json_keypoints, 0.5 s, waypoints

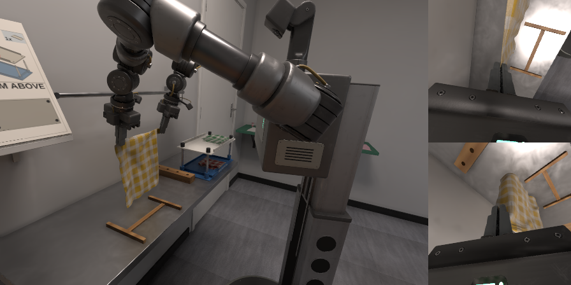R 531 -130 272, 28 5 -96, -66 74 -15, 2. L 598 84 272, 21 -17 -96, -93 28 -25, 2. Base. Camera 216 726 487, 10 -96 -28, -99 -12 7
{"right": {"points": [498.2, -135.8, 387.4, 538.6, -138.4, 273.9, 523.9, -122.0, 270.5]}, "left": {"points": [573.1, 104.6, 387.9, 588.0, 86.7, 269.7, 608.2, 80.6, 275.2]}, "base": [0.0, 0.0, 0.000]}

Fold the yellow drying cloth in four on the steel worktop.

{"right": {"points": [507.4, -138.7, 381.7, 560.3, -145.4, 273.7, 545.7, -133.1, 267.7]}, "left": {"points": [581.2, 99.4, 381.5, 608.6, 77.8, 266.1, 629.0, 71.6, 274.4]}, "base": [0.0, 0.0, 0.001]}
